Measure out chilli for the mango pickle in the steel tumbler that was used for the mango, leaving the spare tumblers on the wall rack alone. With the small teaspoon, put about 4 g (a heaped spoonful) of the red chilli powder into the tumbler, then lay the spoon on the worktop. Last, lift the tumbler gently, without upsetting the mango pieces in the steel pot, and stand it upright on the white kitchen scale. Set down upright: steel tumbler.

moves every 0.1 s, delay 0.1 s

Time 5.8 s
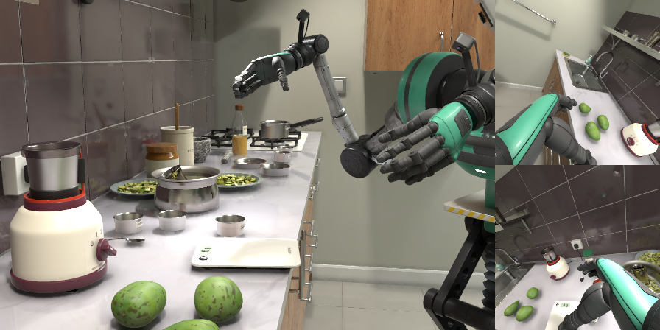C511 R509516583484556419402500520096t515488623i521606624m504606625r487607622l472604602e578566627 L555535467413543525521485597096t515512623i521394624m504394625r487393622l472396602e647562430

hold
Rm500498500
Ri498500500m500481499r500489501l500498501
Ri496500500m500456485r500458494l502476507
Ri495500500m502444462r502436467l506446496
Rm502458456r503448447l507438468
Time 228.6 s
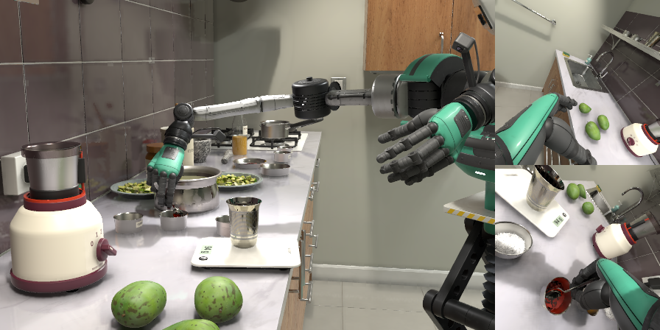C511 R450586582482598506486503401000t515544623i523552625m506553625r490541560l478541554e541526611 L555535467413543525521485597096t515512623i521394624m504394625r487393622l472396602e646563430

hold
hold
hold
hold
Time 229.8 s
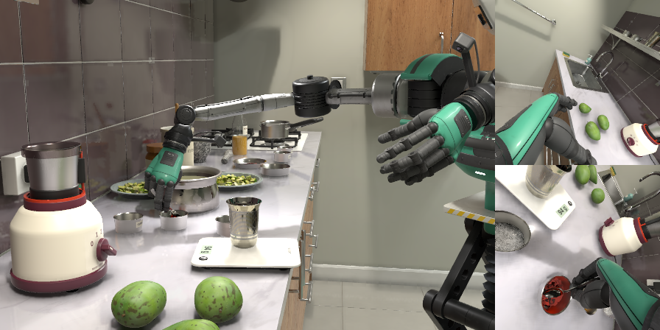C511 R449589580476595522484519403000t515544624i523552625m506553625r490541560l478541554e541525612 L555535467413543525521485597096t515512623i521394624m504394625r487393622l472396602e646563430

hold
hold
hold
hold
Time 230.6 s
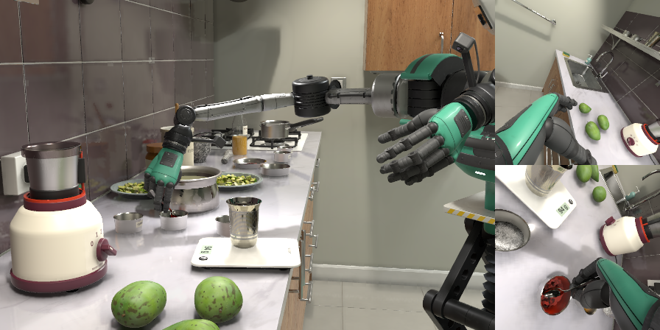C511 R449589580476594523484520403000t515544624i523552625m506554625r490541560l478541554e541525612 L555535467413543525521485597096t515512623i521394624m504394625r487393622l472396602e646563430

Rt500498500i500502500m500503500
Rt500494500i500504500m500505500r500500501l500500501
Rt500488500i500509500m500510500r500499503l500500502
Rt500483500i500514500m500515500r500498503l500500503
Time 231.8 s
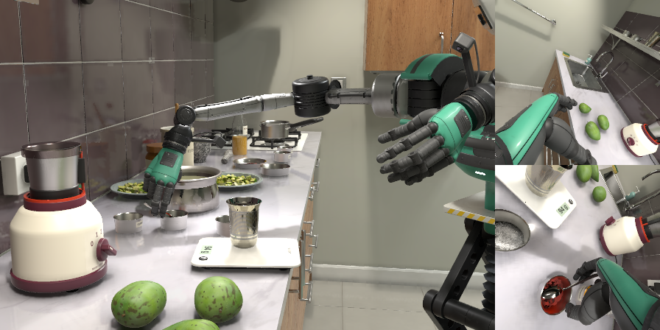C511 R449589580476594523484520403046t515517624i523577625m506579625r490540566l479540559e541525612 L555535467413543525521485597096t515512623i521394624m504394625r487393622l472396602e646563430

hold
hold
hold
hold
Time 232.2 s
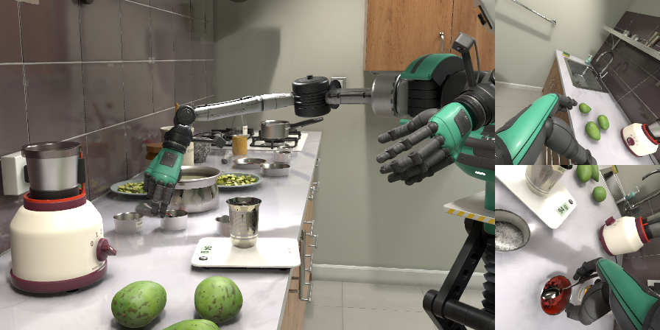C511 R449589580476594523484520403046t515517624i523577625m506579625r490540566l479539559e541525612 L555535467413543525521485597096t515512623i521394624m504394625r487393622l472396602e646563430

hold
hold
hold
hold
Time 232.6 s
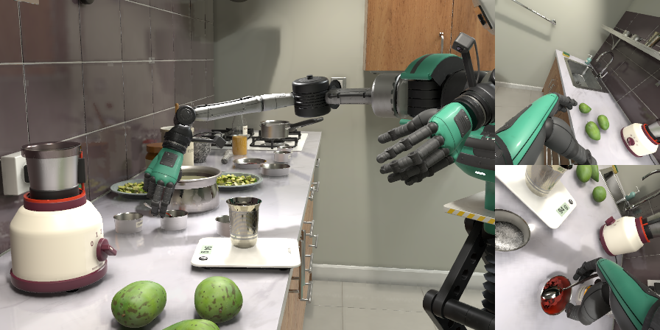C511 R449589580476594523484520403046t515517624i523577625m506579625r490540566l479539559e541525612 L555535467413543525521485597096t515512623i521394624m504394625r487393622l472396602e646563430

hold
hold
hold
R500500498504499502500
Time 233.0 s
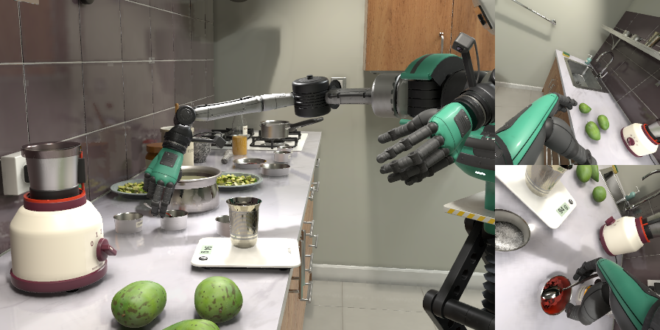C511 R449589580476594523484520403046t515517624i523577625m506579625r490540566l479539559e541525612 L555535467413543525521485597096t515512623i521394624m504394625r487393622l472396602e646563430

R499500496507496504500
R499500493509494506500
R499500492511493507500
R499500492512492507500
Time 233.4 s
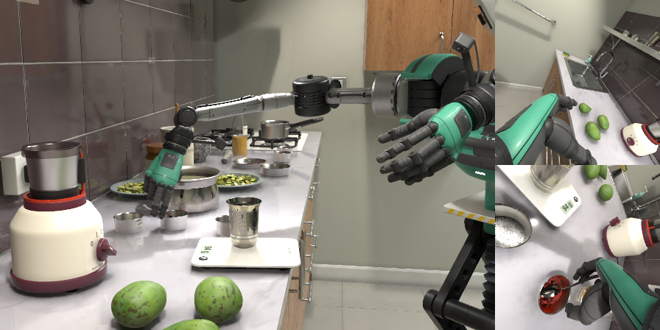C511 R448589578469590530488528405046t515517624i523577625m506579625r490540566l479539559e541524612 L555535467413543525521485597096t515512623i521394624m504394625r487393622l472396602e646563430

R499500492513491507500
R498501491513491508500
R498501490514491509500
R499501491515491509500e500495499
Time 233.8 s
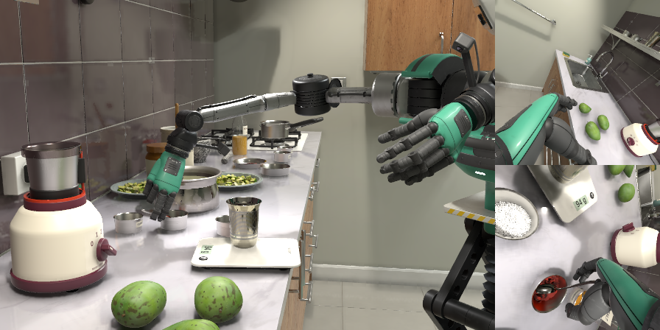C511 R447589576457581540494542409046t515517624i523577625m506579625r490540566l479539559e541524612 L555535467413543525521485597096t515512623i521394624m504394625r487393622l472396602e646563430

R499501491515490508500m500498500
R499501490515490508500
R499502490515490509500
R499501491514490509500
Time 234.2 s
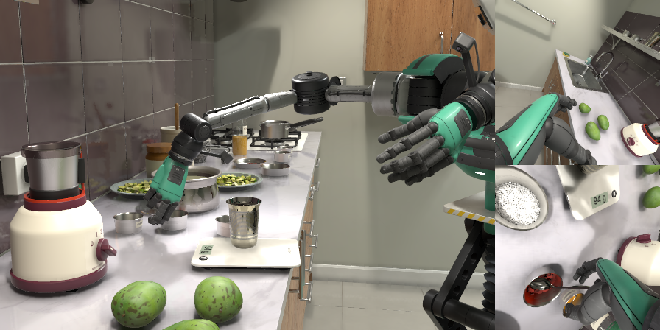C511 R446589573442566549499559419045t515517624i523577625m506578625r490540566l479539559e540523611 L555535467413543525521485597096t515512623i521394624m504394625r487393622l472396602e646563430

R498501492514490509500
R498502492515490509500
R499502491515490508500
R499502493513492507500
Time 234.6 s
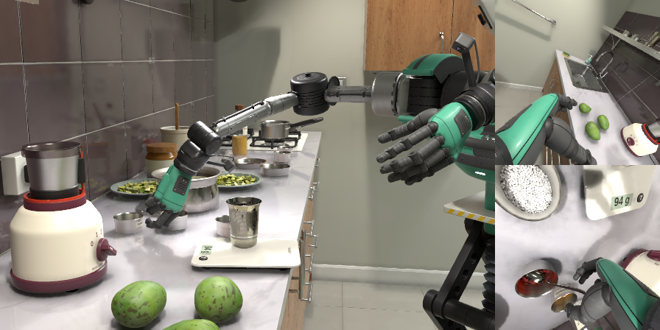C511 R445589569428547551501574433045t515517624i523577625m506577625r490540566l479539559e539523609 L555535467413543525521485597096t515512623i521394624m504394625r487393622l472396602e646563430

R499501495510494506500
R500501497506496504500
hold
hold
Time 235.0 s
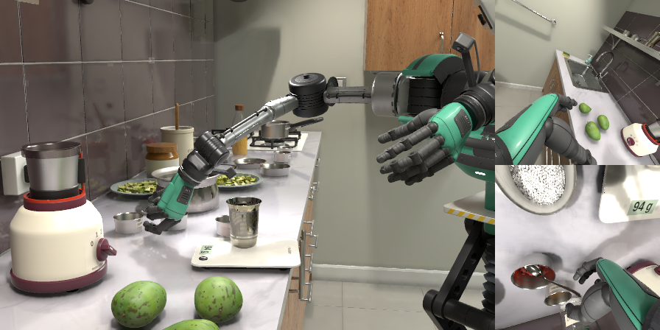C511 R444589567420533550500583444045t515517624i523577625m506577625r490540566l479539559e539524608 L555535467413543525521485597096t515512623i521394624m504394625r487393622l472396602e646563430

hold
hold
hold
hold
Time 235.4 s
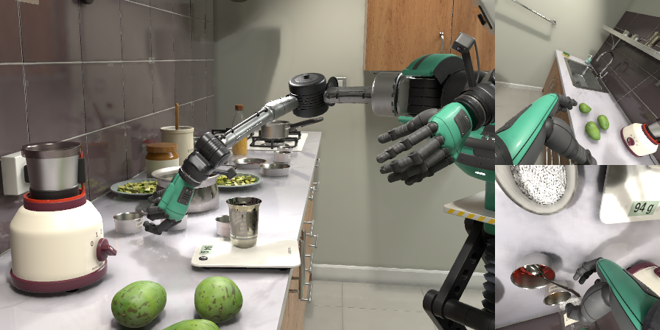C511 R444589567420533550500583445045t515517624i523577625m506577625r490540566l479539559e539524608 L555535467413543525521485597096t515512623i521394624m504394625r487393622l472396602e646563430

hold
hold
hold
hold
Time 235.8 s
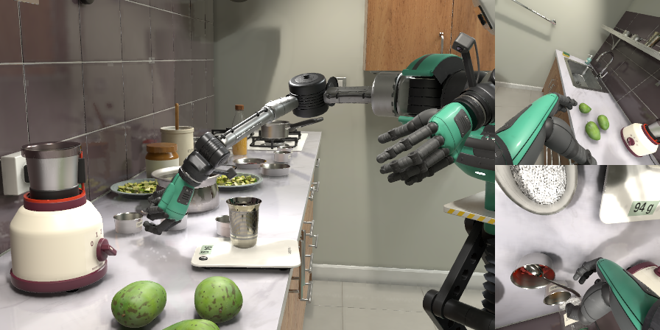C511 R444589567420533550500583445045t515517624i523577625m506577625r490540566l479539559e539524608 L555535467413543525521485597096t515512623i521394624m504394625r487393622l472396602e646563430

hold
R500501502501500499500t500504500i500495500m500496500
R500502503503499499500t500510500i500490500m500490500
R500503504504499499500t500511500i500489500m500489500
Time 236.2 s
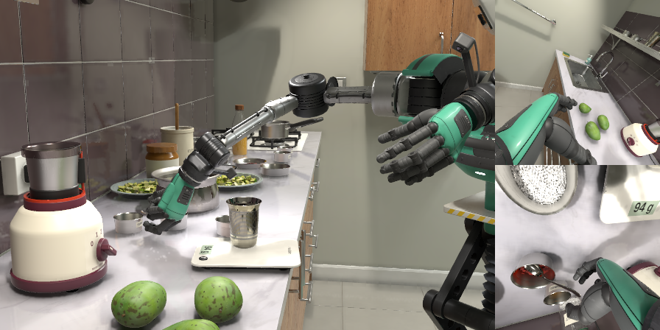C511 R444589567420533550500583445044t515517624i523576625m506576625r490540566l479539559e539524608 L555535467413543525521485597096t515512623i521394624m504394625r487393622l472396602e646563430

R500503503504499499500t500508499i500497499m500497499r500500499
R500502502t500499500i500499500m500500501r499500500
R500501501t500501500i500498500m500498500
Rt501510498i499493499m500493499r500500499l500501499
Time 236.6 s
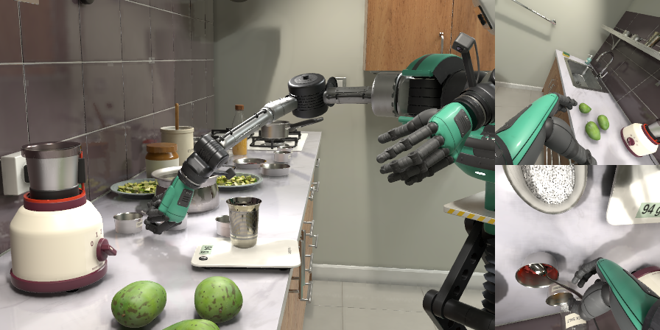C511 R444591568419532550502586449026t515527624i523568625m506569624r490540566l479539559e538524607 L555535467413543525521485597096t515512623i521394624m504394625r487393622l472396602e646563430

Rt500500501i500499500m500498500r501500500l501500500
Rt500503500i500499500m500499500
Rt501512496i500493498m500494498r500501498l500500499
Rt499503500i501497500m500496500r499500501l500500501
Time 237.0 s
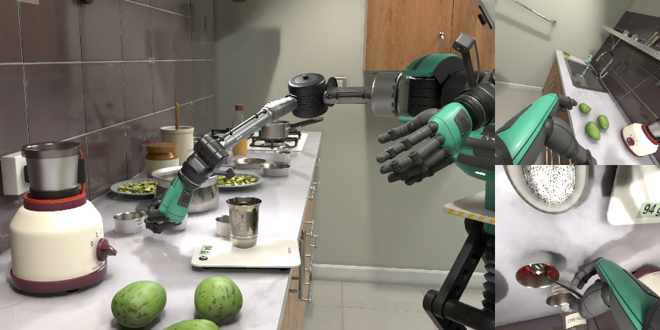C511 R444591568420532550502586449020t516529624i523565625m506565625r491540566l479539559e538524607 L555535467413543525521485597096t515512623i521394624m504394625r487393622l472396602e646563430

Rt499501501i501498501m500497501l500500501
Rt499496503i500500502m500499502l500500501
Rt500501501i500497501m500496501
Rt500504500i500494500m500495500
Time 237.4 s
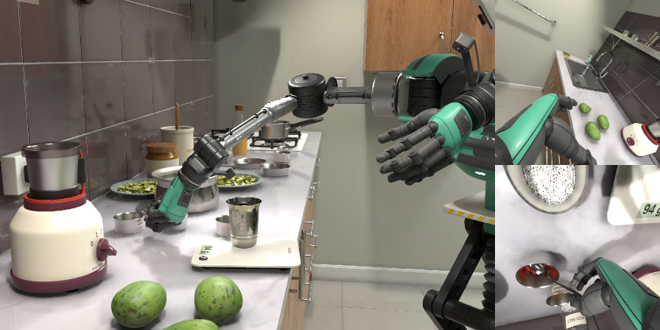C511 R444591568420532550502586449012t515534624i524561626m506561625r490540566l479539560e538524607 L555535467413543525521485597096t515512623i521394624m504394625r487393622l472396602e646563430

Rt500505500i500494500m500495500
Rt500504500i500494500m500494500
Rt500504500i500494500m500495500
Rm500498499
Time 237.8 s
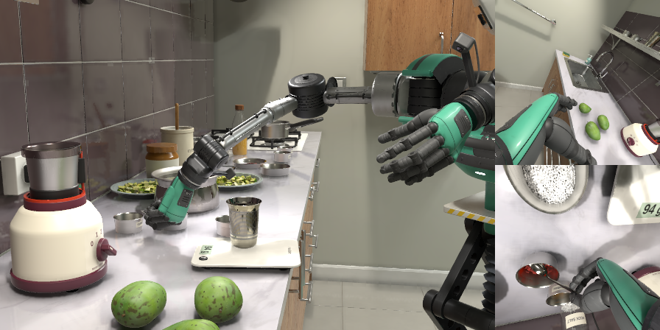C511 R444591568420532550502586449001t515538625i524554626m506554626r490540566l478539560e538524607 L555535467413543525521485597096t515512623i521394624m504394625r487393622l472396602e646563430

Rt500506498i499497498m500498498r500501499l501500499
Rt501510496i498496497m500496497r500500497l501500497
Rt501512495i498496497m499495497
Ri499495498m499494498r500500497
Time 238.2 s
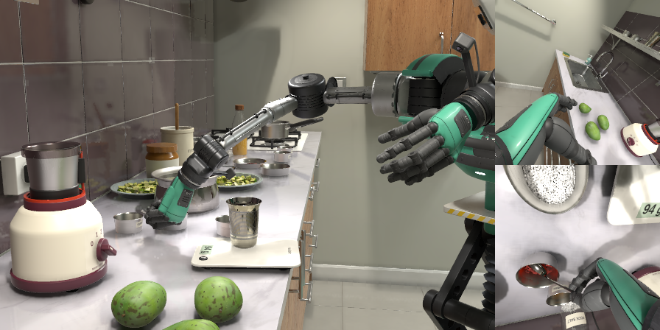C511 R444591568420532550502586449000t515539624i524552625m507553625r490540565l479539559e538524607 L555535467413543525521485597096t515512623i521394624m504394625r487393622l472396602e646563430

Rr500500497l501501497
Rt502510497
Rr500500497
Rr500501497l500500498
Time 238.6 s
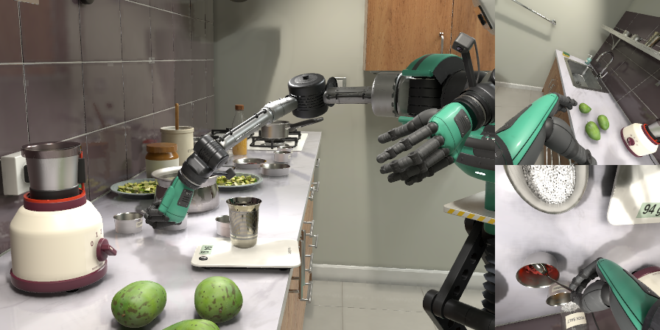C511 R444591568420532550502586449000t515540624i524552625m506553626r490540561l479540555e538524607 L555535467413543525521485597096t515512623i521394624m504394625r487393622l472396602e646563430

hold
Rt501511496m500495497r500501497l500500498
hold
hold
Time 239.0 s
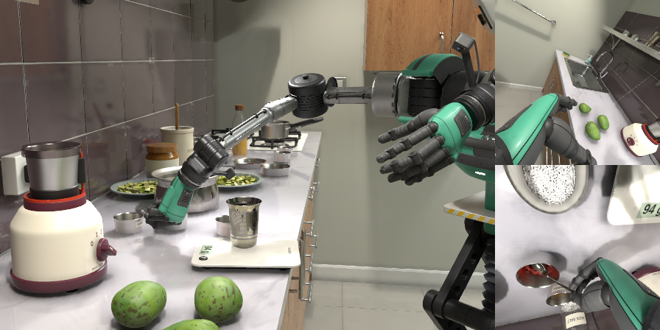C511 R444591568420532550502586449000t515539624i524552625m506553625r490541559l479540553e538524607 L555535467413543525521485597096t515512623i521394624m504394625r487393622l472396602e646563430

Rr500501499l500501499
hold
hold
Rr500501499l500501499
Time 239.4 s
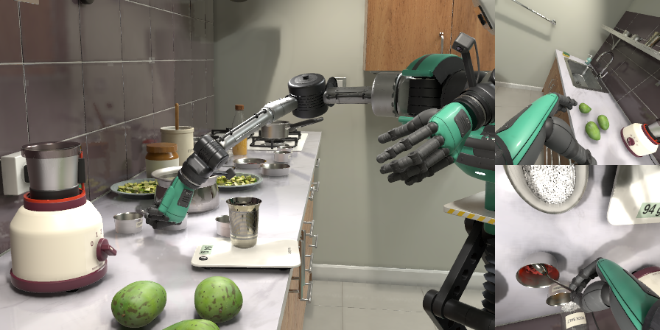C511 R444591568420532550502586449000t515540624i524552625m506553625r490541557l478541552e538524607 L555535467413543525521485597096t515512623i521394624m504394625r487393622l472396602e646563430

hold
hold
hold
hold
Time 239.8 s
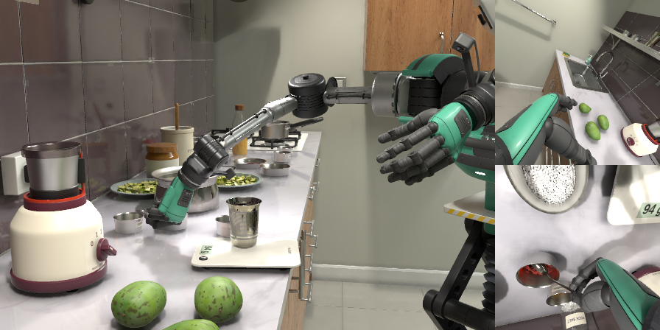C511 R444591568420532550502586449000t515540624i524552625m506553625r490542556l478542551e538524607 L555535467413543525521485597096t515512623i521394624m504394625r487393622l472396602e646563430

hold
hold
hold
hold
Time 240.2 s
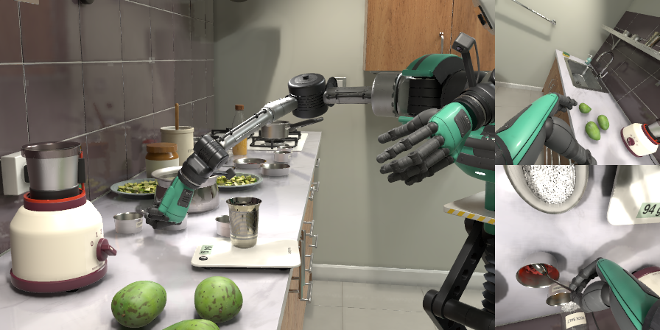C511 R444591568420532550502586449000t515540624i524552625m506553625r490542556l478542551e538524607 L555535467413543525521485597096t515512623i521394624m504394625r487393622l472396602e646563430

hold
hold
hold
hold
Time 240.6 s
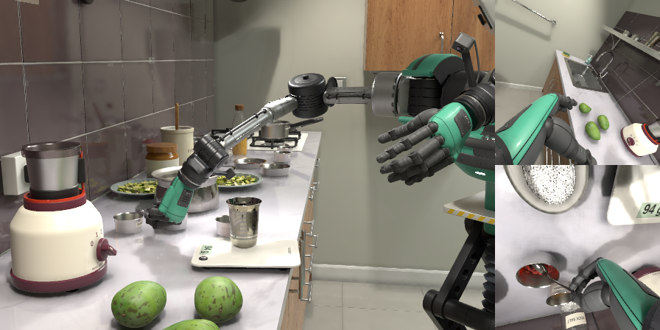C511 R444591568420532550502586449000t515540624i524552625m506553625r490542556l478542551e538524607 L555535467413543525521485597096t515512623i521394624m504394625r487393622l472396602e646563430

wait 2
Rt502515494i498493497m499492496r499501500
Rt502516494
hold
Rt502516494
hold
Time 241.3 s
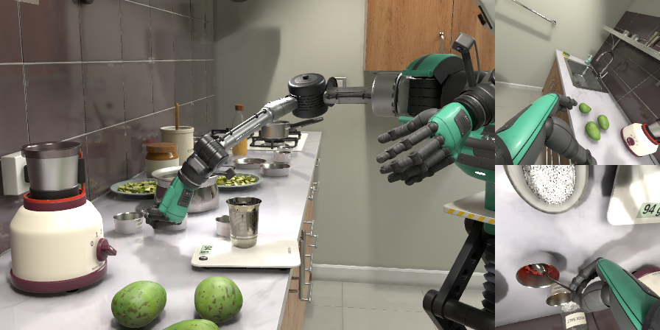C511 R444591568420532550502586449000t515540624i524552625m506553625r490543556l478542551e538524607 L555535467413543525521485597096t515512623i521394624m504394625r487393622l472396602e646563430

hold
hold
hold
R500497500
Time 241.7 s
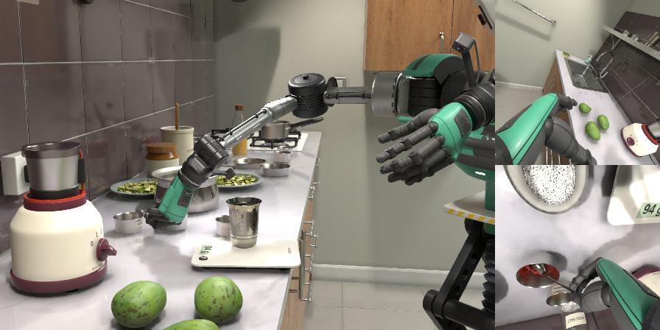C511 R444591568420532550502586449000t515540624i524552625m506553625r489543556l478542551e538524607 L555535467413543525521485597096t515512623i521394624m504394625r487393622l472396602e646563430

R501494500500500501500
R502489500498499504500
R503486500496499508500
R504484500495499512500
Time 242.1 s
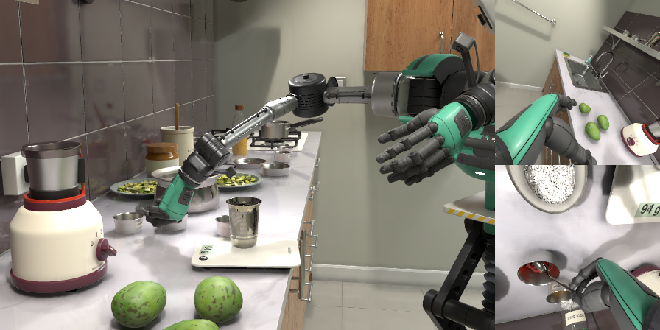C511 R444589568419530550501586448000t515540624i524552625m506553625r489543556l478542551e539523608 L555535467414543525521485597096t515512623i521394624m504394625r487393622l472396602e646563430

R505484499494499515500
R505485500493499517500
R505486501491500516500
R505487503490502515500
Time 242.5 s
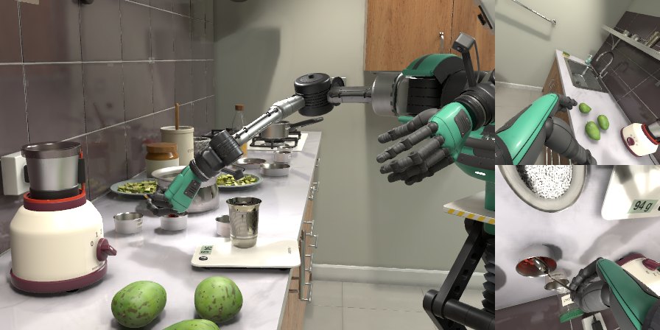C511 R446582568414518547485579441000t515540624i524552625m506553625r489543556l478542551e543524616 L555535467413543525521485597096t515512623i521394624m504394625r487393622l472396602e646563430

R505488504489503514500
R505489505488504514500
R504489505487504513500
R504490506488504513500
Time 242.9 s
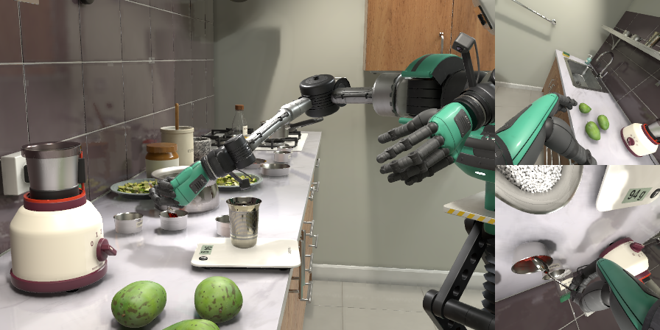C511 R448576570413509548468565431000t515540624i524552625m506553625r489543556l478542551e548525622 L555535467413543525521485597096t515512623i521394624m504394625r487393622l472396602e646563430

R504490506489504513500
R504492504490504511500
R503493503492503508500
R501496502
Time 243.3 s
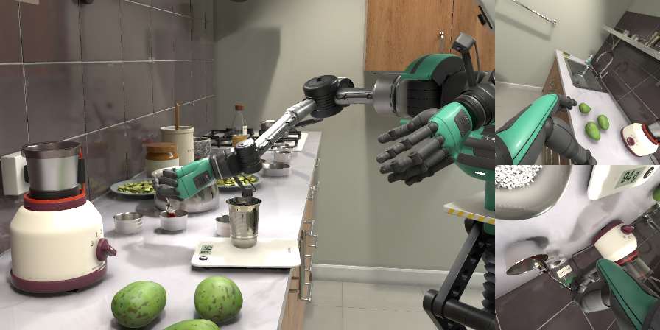C511 R449572572415502553453544423000t515540624i524552625m506553625r489543556l478542551e550526625 L555535467413543525521485597096t515512623i521394624m504394625r487393622l472396602e646563430

hold
R500499500
hold
hold
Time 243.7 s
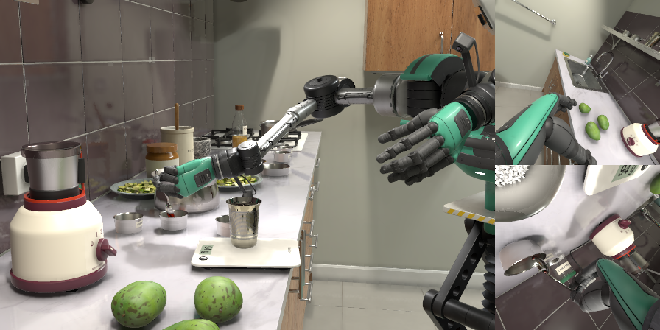C511 R449571573415502553452542423000t515540624i524552625m506553625r489543556l478542551e551526625 L555535467413543525521485597096t515512623i521394624m504394625r487393622l472396602e646563430

hold
R499503503499498501500
R498507506497497502500
R498512508497496501500
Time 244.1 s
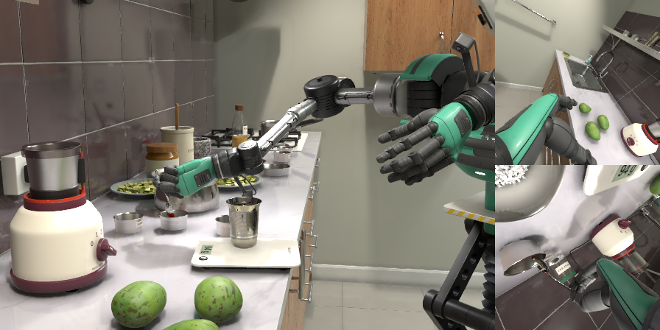C511 R449571573415501553453541422000t515540624i524552625m506553625r489543556l478542551e551526625 L555535467413543525521485597096t515512623i521394624m504394625r487393622l472396602e646563430

R498513507499497500500
R498512503504498497500
R498510498508499494500
R497509495512499491500
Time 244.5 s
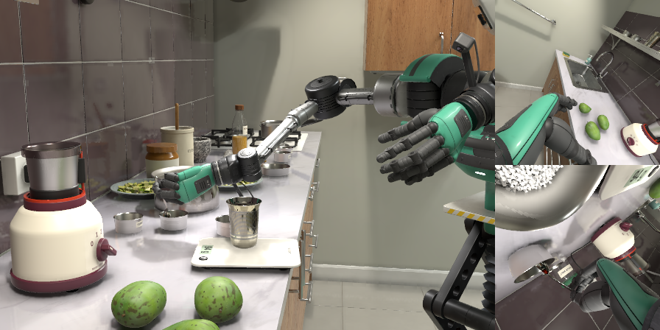C511 R448577575413502549456541420000t515540624i524552625m506553625r489543556l478542551e551526626 L555535468413543525521485597096t515512623i521394624m504394625r487393622l472396602e646563430

R496509494514500489500
R496509494515500488500e487496486
R496509494514501489500
R496509495514501489500
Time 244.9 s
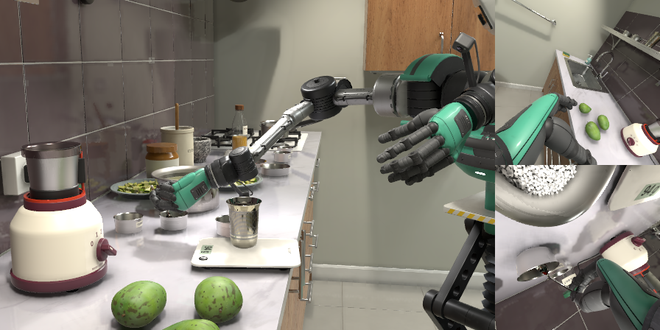C511 R447581573413505549463561429000t515540624i524552625m506553625r489543556l478542551e548526622 L555535467413543525521485597096t515512623i521394624m504394625r487393622l472396602e646563430

R496511495514501489500
R497510495513500490500
R497510496513500490500m499491496
R498510497513500489500
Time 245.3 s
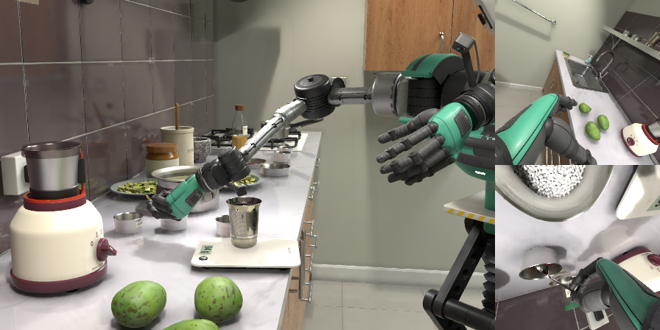C511 R445585571414507551473578443000t515540624i524552625m506553625r489543556l478542551e543525615 L555535467413543525521485597096t515512623i521394624m504394625r487393622l472396602e646563430

R498509496514500489500
R497506496515501489500
R496503495515501489500
R496500495515501488500e488494473
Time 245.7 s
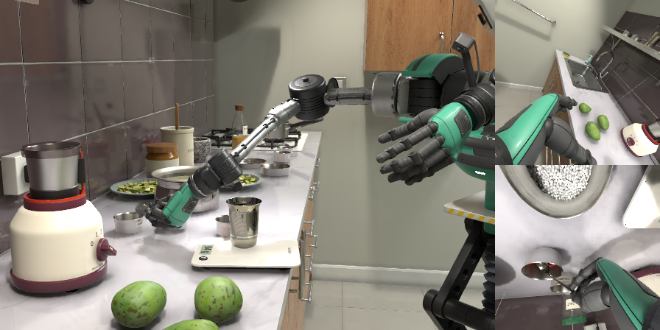C511 R444589570415509552486591460000t515540624i524552625m505552625r489543556l478542551e538525607 L555535467413543525521485597096t515512623i521394624m504394625r487393622l472396602e646563430

R496498494515500488500e489495473
R496495495515500488500
R497497495515501488500
R497496496515501489500
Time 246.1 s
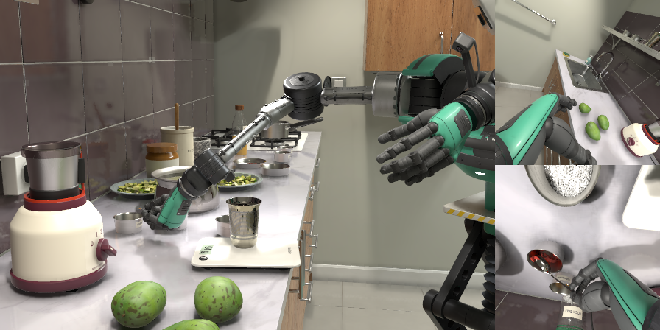C511 R443589568417512555501598481000t515540624i524553625m505552625r489543556l478542551e534524597 L555535467414544525521485597096t515512623i521394624m504394625r487393622l472396602e646563430

R498497496515501489500
R498497497512500491500
R499498497509500493500
hold
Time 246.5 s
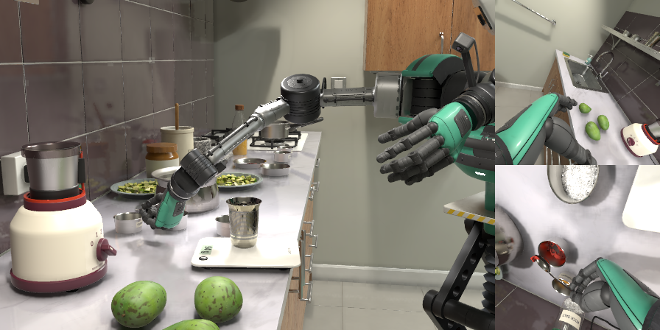C511 R442588566419513557516599500000t515540624i524553625m505552625r489543556l478542551e532524586 L555535467413543525521485597096t515512623i521394624m504394625r487393622l472396602e646563430

R500499500
R500499500
hold
hold
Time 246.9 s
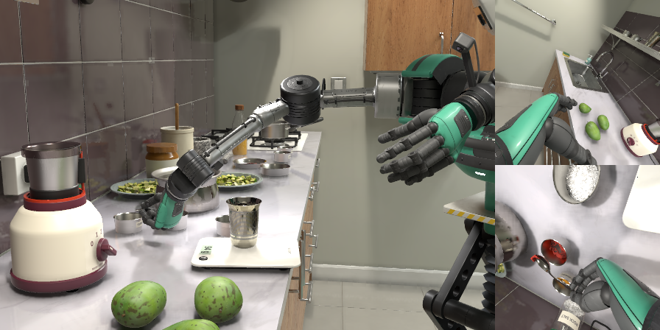C511 R442588566419513558519598504000t515540624i524553625m505552625r489543556l478542551e531525584 L555535467413543525521485597096t515512623i521394624m504394625r487393622l472396602e646563430

R501497499497501502500t501516493m500492495
R501494498494501505500
R502490497490501508500
R502489497487501511500
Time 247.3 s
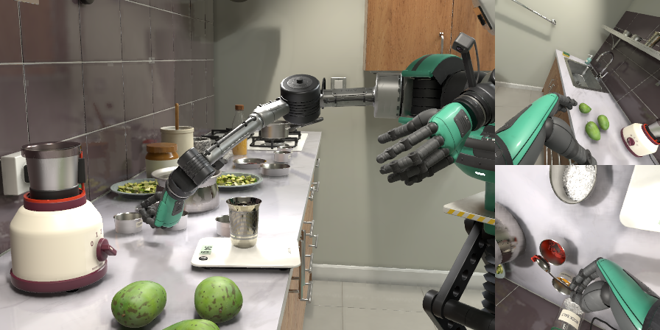C511 R442587565419513558516599500000t515540624i524553625m505551625r489543556l478542551e532524585 L555535467414543525521485597096t515512623i521394624m504394625r487393622l472396602e646563430

R502488498484501512500
R503489499484500513500
R505489501484500513500e509494529
R505490502484500512500e510496528
